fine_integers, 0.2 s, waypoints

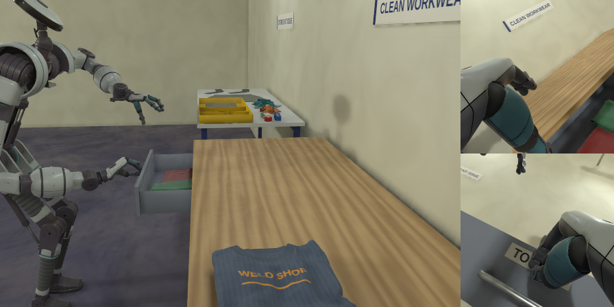R 506 21 732, 81 34 -48, 45 18 88, 0, tips 21 51 153, 30 65 155, 6 62 153. L 551 268 980, 51 -26 -82, -73 38 -57, 119, tips 21 14 152, 30 -129 154, 5 -130 155. Base. Camera 870 -1947 1417, 5 96 -29, 100 -6 0
50649,2068,73247,12879,19148,11437,0,2063,5072,15294,3035,6519,15479,647,6163,15285,55071,26847,97995,-14133,23397,-7250,11900,2105,1401,15174,3021,-12924,15374,528,-13009,15455,0,0,0

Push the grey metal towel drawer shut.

53770,2080,73148,12878,19171,11417,0,2133,5362,15215,3078,6367,15399,637,6354,15385,55133,26849,97948,-14148,23418,-7268,11900,2106,1329,15206,3017,-12944,15373,532,-12995,15452,12,-16,-1
